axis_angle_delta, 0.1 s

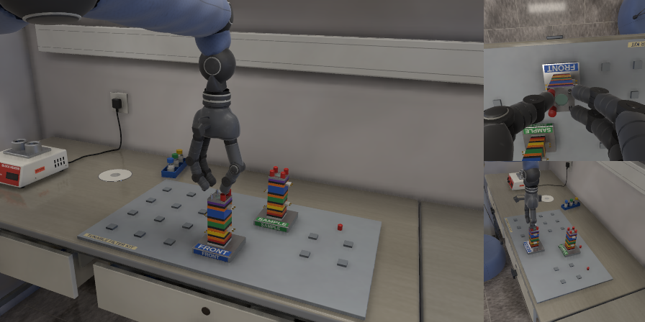R 613 -583 194, -1 1 -100, -29 96 1, 22, tips 0 -25 179, 15 19 178, -15 20 178. Base. Camera 76 -1229 552, 65 68 -34, 73 -69 2

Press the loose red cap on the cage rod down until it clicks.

position: 1.1 0.1 1.6; rotation: 0.08 -0.05 -1.00 5.5; gripper: 2.3; thumb: 0.0 0.1 -0.1; index: 0.0 0.1 0.0; middle: 0.0 0.0 0.0
base: 0.0 0.0 0.0
